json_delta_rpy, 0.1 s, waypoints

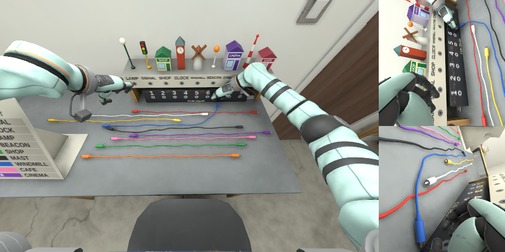R 643 -146 30, 35 5 -94, -15 99 -1, 7, tips 15 25 90, 15 54 92, 5 37 63. L 478 234 205, 30 29 -91, -71 70 -1, 30, tips 13 -10 91, 13 -68 91, 5 -37 62. Base. Head 0 46. Camera 170 1 500, 55 0 -83, 0 -100 0

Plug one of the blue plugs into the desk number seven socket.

{"right": {"position": {"x": -0.6, "y": 1.1, "z": 2.3}, "rotation": {"roll": 0.0, "pitch": -0.4, "yaw": -2.0}, "grip": 0.10, "thumb": {"thumb_x": 0.1, "thumb_y": 0.1, "thumb_z": 0.0}, "index": {"index_x": 0.0, "index_y": -0.1, "index_z": 0.0}, "middle": {"middle_x": 0.3, "middle_y": -0.3, "middle_z": 0.3}}, "left": {"position": {"x": 0.6, "y": -0.3, "z": -0.1}, "thumb": {"thumb_x": -0.1, "thumb_y": 0.3, "thumb_z": -0.2}, "index": {"index_x": 0.0, "index_y": -0.1, "index_z": 0.0}, "middle": {"middle_x": 0.8, "middle_y": 0.0, "middle_z": -0.6}}, "base": {"forward": 0.1, "left": -0.6, "turn_left": 0.0}, "head": {"pan": 0.2, "tilt": -0.1}}
